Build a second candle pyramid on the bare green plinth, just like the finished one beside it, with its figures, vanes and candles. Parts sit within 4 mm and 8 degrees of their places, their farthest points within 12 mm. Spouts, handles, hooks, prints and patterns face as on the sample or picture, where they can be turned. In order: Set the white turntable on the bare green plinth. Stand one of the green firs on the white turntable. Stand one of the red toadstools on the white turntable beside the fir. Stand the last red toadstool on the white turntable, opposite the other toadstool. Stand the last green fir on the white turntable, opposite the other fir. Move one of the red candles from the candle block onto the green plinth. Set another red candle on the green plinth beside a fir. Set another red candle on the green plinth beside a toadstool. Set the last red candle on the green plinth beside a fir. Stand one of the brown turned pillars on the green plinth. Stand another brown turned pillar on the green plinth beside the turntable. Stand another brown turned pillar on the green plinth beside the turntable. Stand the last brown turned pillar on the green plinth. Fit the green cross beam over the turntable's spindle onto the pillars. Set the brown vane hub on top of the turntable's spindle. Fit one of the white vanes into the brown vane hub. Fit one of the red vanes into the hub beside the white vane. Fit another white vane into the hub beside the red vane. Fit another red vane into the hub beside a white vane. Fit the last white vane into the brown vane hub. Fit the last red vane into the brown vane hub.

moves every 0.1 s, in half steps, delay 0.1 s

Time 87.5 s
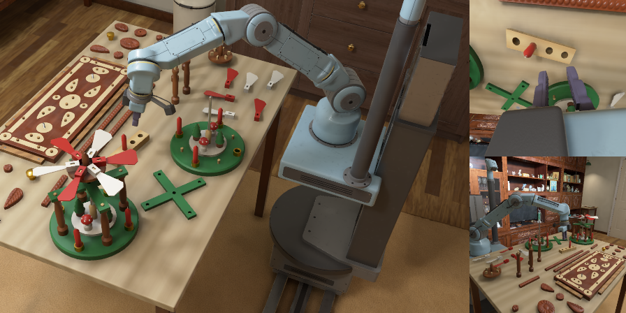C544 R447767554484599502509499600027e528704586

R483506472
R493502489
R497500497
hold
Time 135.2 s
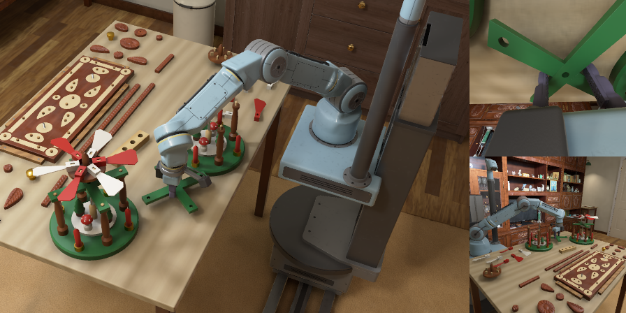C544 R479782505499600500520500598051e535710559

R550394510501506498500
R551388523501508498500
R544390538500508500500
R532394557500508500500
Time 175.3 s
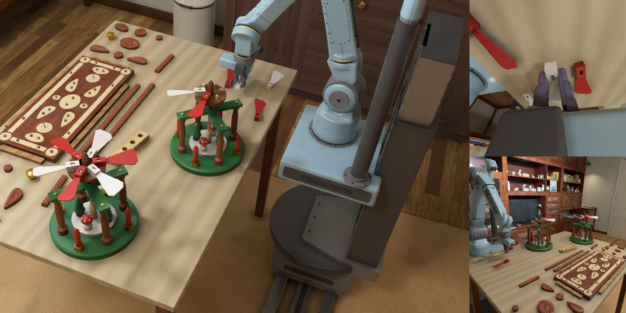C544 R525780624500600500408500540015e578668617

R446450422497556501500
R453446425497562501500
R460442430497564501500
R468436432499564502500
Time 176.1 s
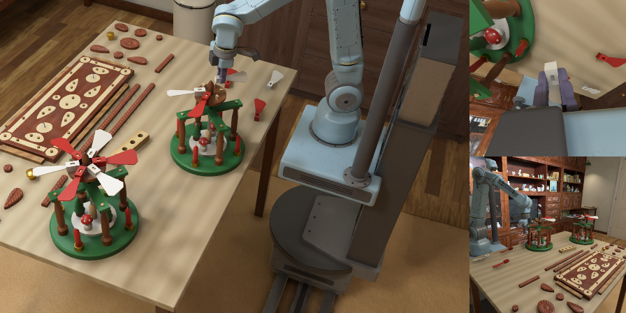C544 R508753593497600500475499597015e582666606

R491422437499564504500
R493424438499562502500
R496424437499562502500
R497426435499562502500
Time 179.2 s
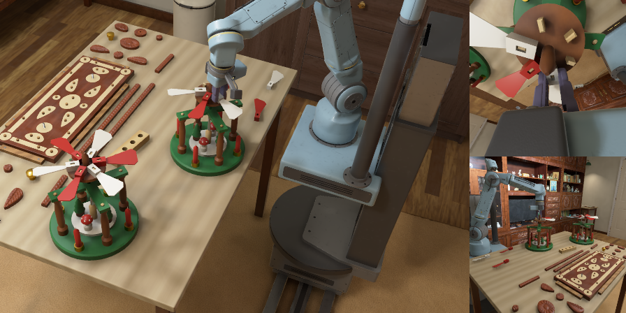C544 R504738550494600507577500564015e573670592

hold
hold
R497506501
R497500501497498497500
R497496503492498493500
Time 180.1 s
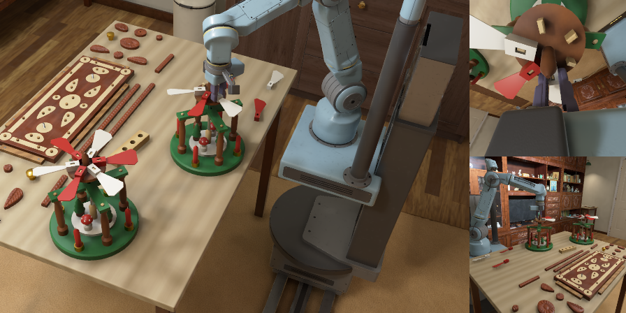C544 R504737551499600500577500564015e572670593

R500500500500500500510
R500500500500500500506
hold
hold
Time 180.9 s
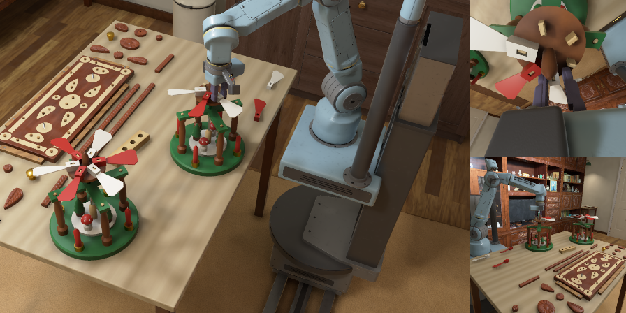C544 R504737551499600500577500564021e572670593

R495458502
R493446512502502501507
R489446530500506500500
R482456549500508500500
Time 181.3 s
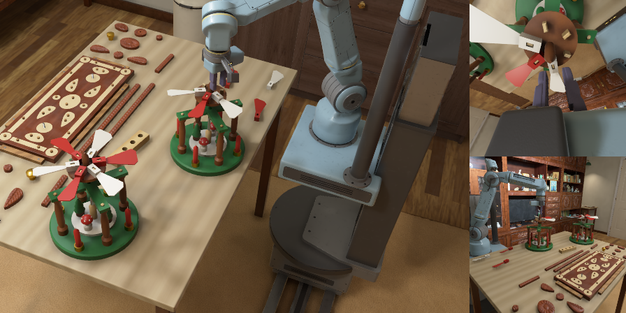C544 R502727552499600501578500563024e572670593

R473472571500512500500
R470492587500518500500
R473516601500526500500
R481538602500530500500
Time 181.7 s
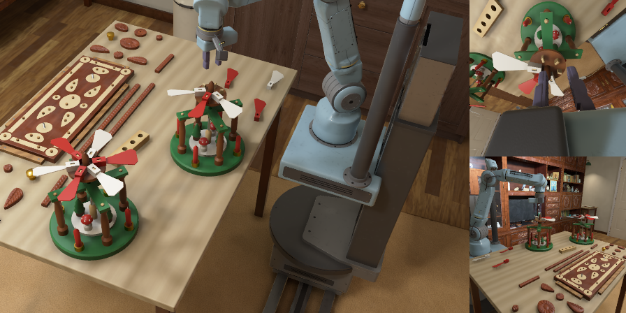C544 R497723569499600501584500554028e573669597

R490556596500532500500
R496568592500532500500
R504574587500532500500
R509578584500532500500
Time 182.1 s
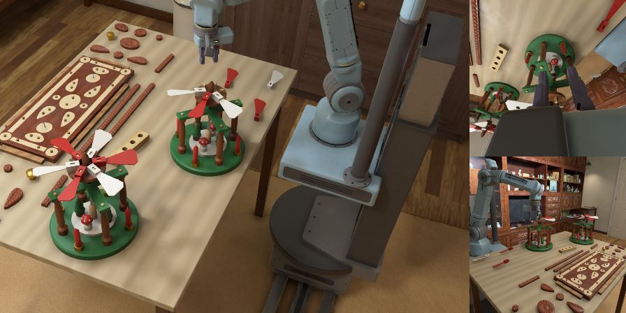C544 R495736590500600500595500532028e574669603

R514578582500532500500
R519578582501532498500
R524576584501532498500
R528572585500532500500
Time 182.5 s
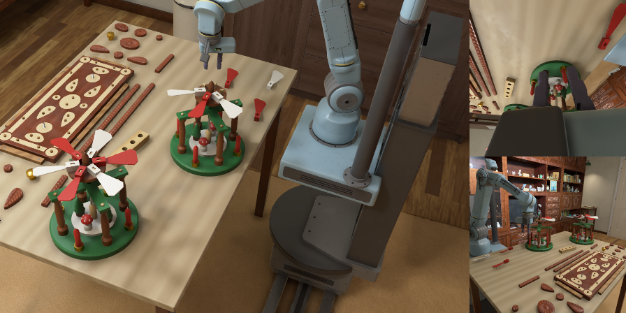C544 R499753608500600500600500508028e573669606

R536566588500532500500
R539562589500530500500
R539556585500524500500
R540556581500520500500
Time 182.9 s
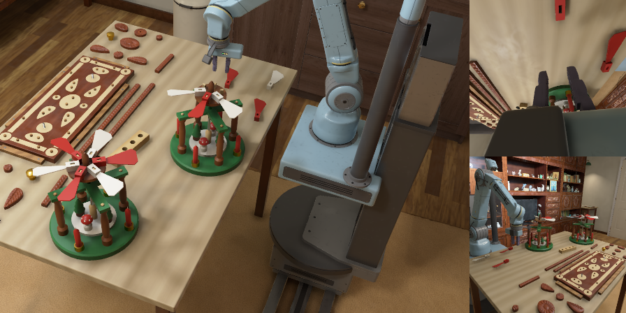C544 R506768627500600500599500485028e571670611

R535552566500512500500
R526546546500506500500
R514536525
R505524510
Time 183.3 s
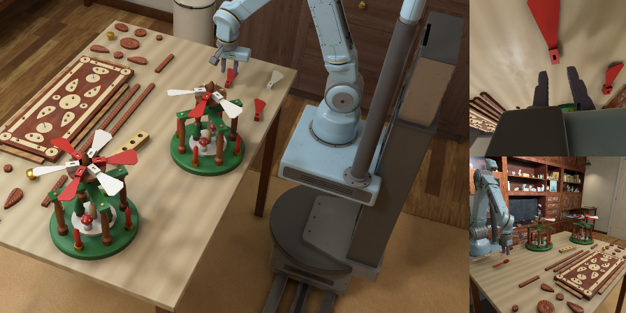C544 R513779640500600499597500477028e568671617

R501510503
hold
R500500500
hold
R500504500
R503516499
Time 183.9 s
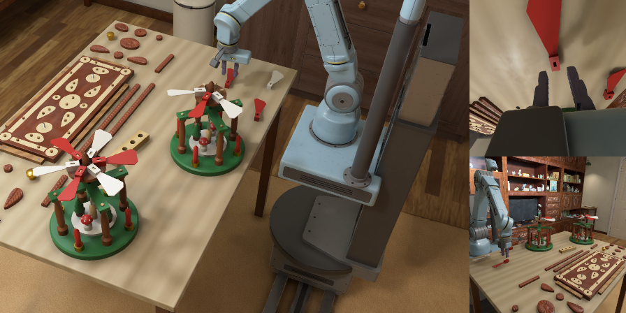C544 R513781641500600500597500477028e566672618

R503532499
R500538500
R500536500
R504526500
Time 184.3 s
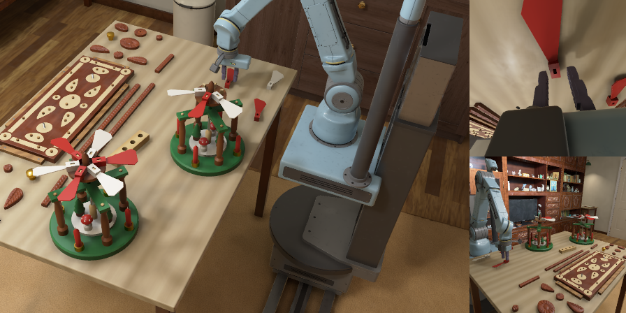C544 R514787641500600500597500477028e563674619

R504518500
R504508500
hold
R500500500
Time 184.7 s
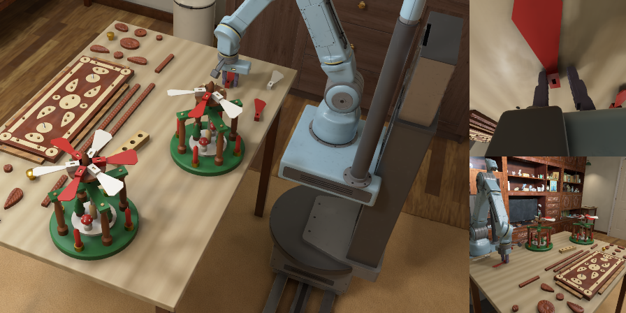C544 R515791640500600500597500477028e560675620

R500500500502500501472
R500500500
hold
hold
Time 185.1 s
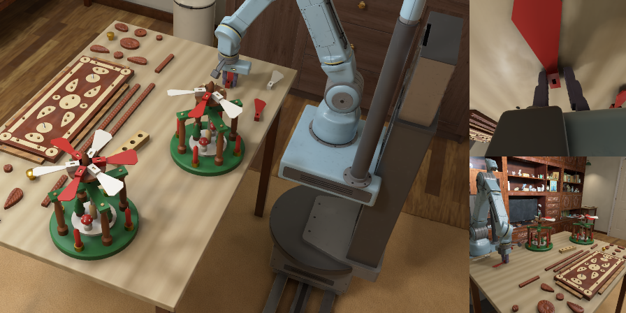C544 R515791640500600500597500477018e560675619

hold
hold
hold
hold
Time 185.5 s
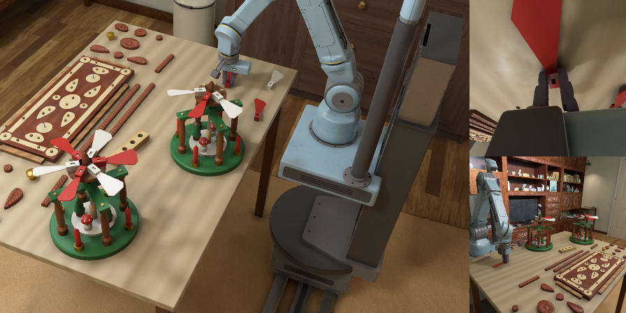C544 R515791640500600500597500477015e560675619

R499488497
R496472492
R490452475500496500500
R480438456498492499500
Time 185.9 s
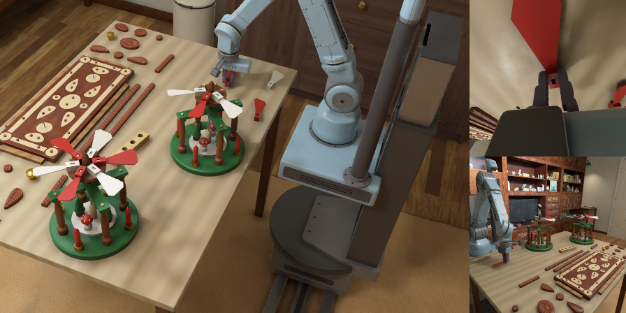C544 R514788640500600500597500477015e562674618

R471426436498482499500
R463420422498472499500
R460418417498464499500
R460418419496460500500
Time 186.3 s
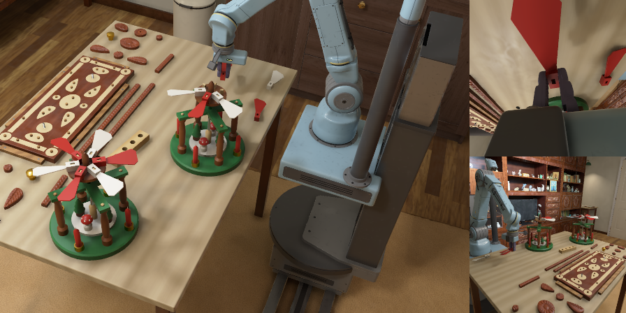C544 R508772627500600500600500490015e570670612

R460420417496460500500
R462422413496460499500
R465426410496460499500
R470428408496460499500
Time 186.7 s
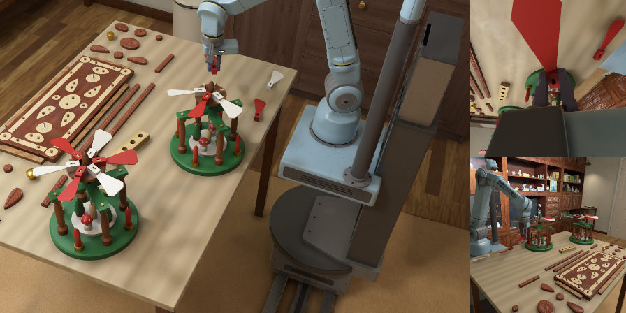C544 R500754608501600497598499520015e573669608

R477432402496460499500
R481436397496460499500
R489444393498464499500
R494454395498470499500
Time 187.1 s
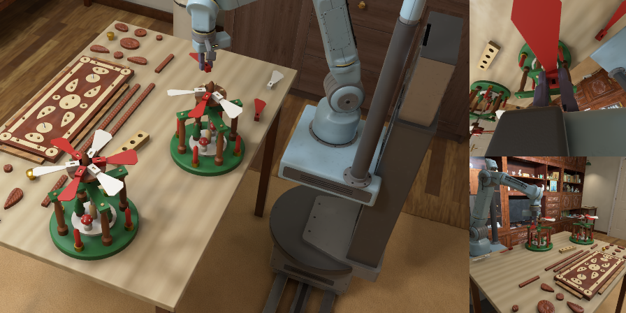C544 R494739587504600496587499549015e571670603

R498468408498480499500
R499482427498490499500
R501498451
R502506473499498502500
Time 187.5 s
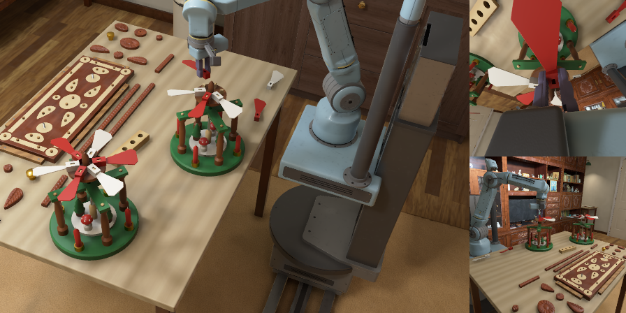C544 R494731567505600495579499562015e567672598

R502506490
hold
R500502500
hold
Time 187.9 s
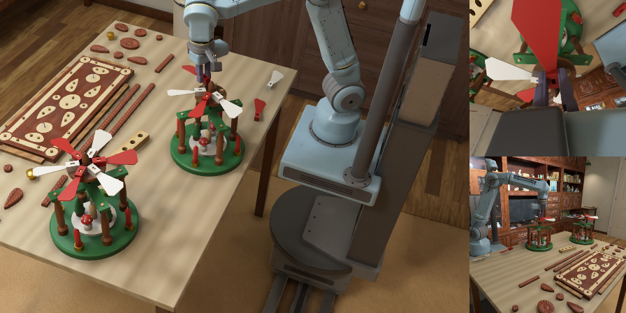C544 R494732564504600495578500562015e567672597

hold
R499502497
R497504497
R497508497
R500510500
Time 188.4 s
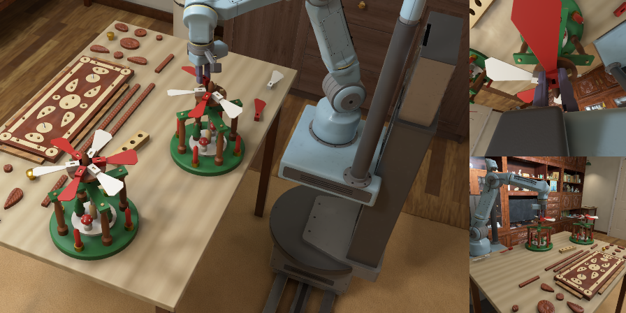C544 R494733563504600495578500563015e566672596

R499512502
R499510502
R499512502
R502514501
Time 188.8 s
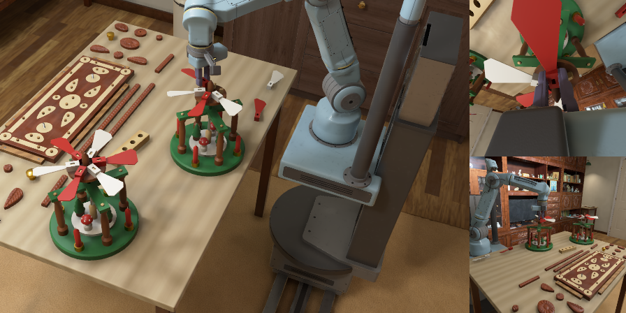C544 R493735563504600495578500562015e566672596

R500516500
R500516500
R499516502
R499518502
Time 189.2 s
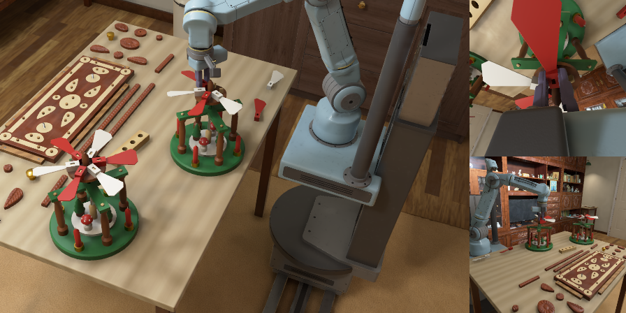C544 R493737564504600495578500562015e566672596

R500518500
R503514499
hold
hold
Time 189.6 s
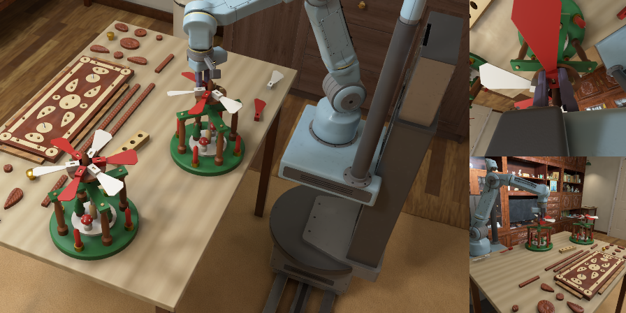C544 R494738564504600495578500562015e565672597

R498506499
R500500500
R501496498508500507500
R501494496513500511500
hold
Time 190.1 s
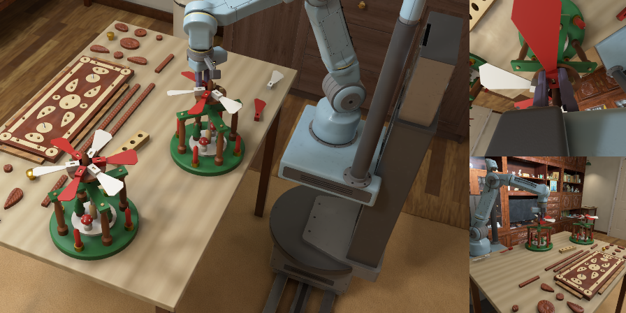C544 R494738564502600497578500563015e566672596

hold
hold
R500500500500500500510
R500500500500500500506
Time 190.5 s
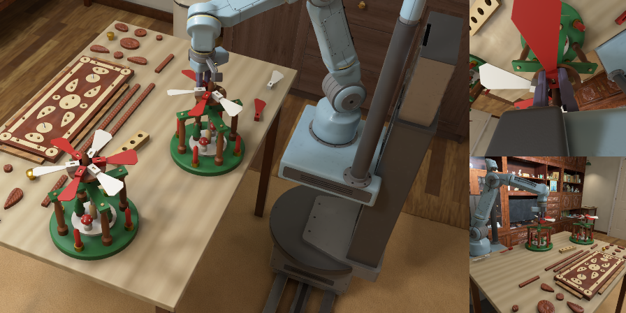C544 R494738564499600501578500562015e567672595

hold
hold
hold
hold
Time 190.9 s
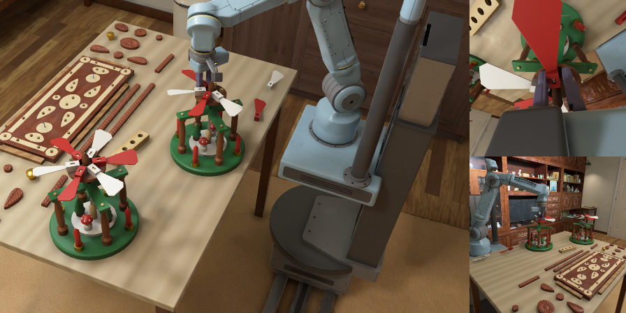C544 R494738564499600501578500562021e567672595

R499492497
R495482496
R496468499
R499458502
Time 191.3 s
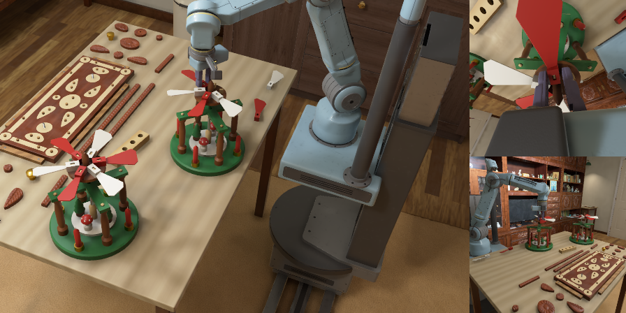C544 R493735563500600501578500562021e567672595

R504452501
R504454501
R501466503
R499480502
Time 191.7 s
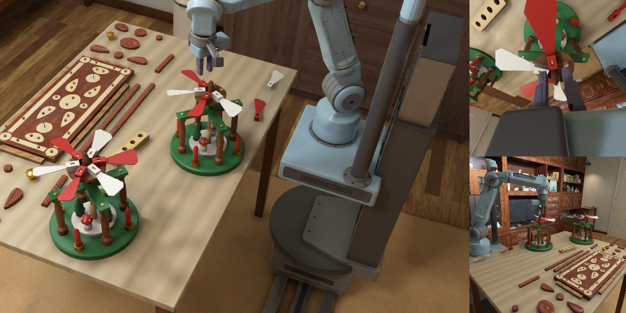C544 R494725563499600501578500562021e568671595

R500492500
hold
hold
hold
B500497500
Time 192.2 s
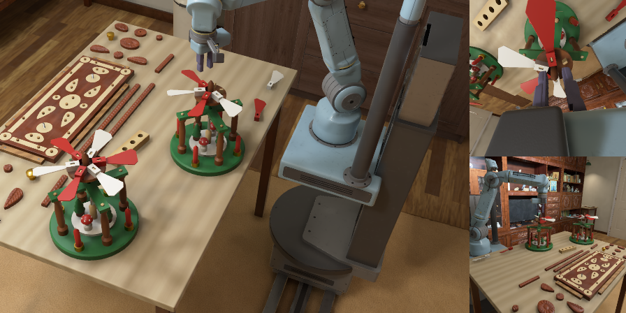C544 R494723564499600501578500562021e569671595

B500488500
B500475500
B500462500
B500452500
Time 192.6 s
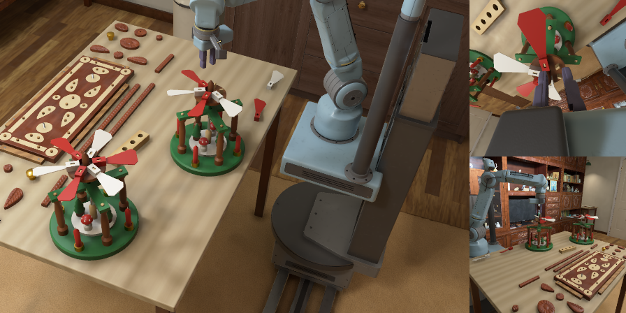C544 R496723570500600501578500562021e570671600

B500444500
B500441500
B500441500
B500443500
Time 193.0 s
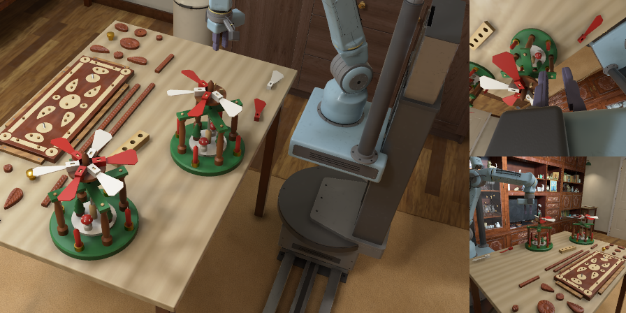C544 R505723593499600501578500562021e579671622

B500449500
B500459500
B500471500
B500483500
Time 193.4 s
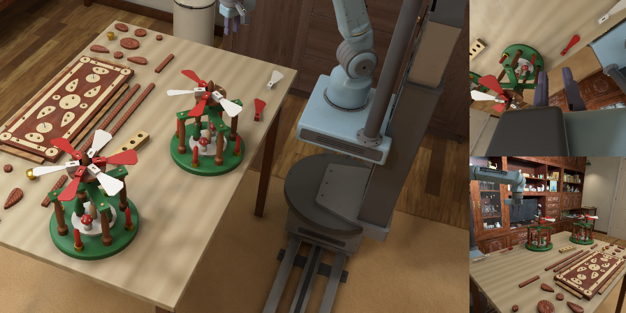C544 R512723613499600501578500562021e587671643

hold
hold
R502508501 B500500500
R509518505500498500507
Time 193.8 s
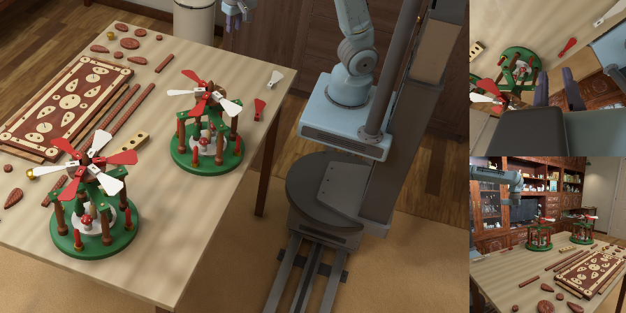C544 R513723615499600501578500562021e588671647

R515538510500488500500
R519560511500476500500
R522570515500460500500
R525574514500442500500
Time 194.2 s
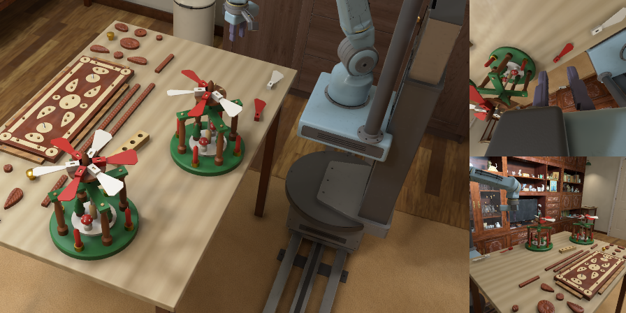C544 R516734617499600501569500572028e590670649

R523572513500434500500
R522572515500430500500
R526568516500430500500
R528566517500430500500
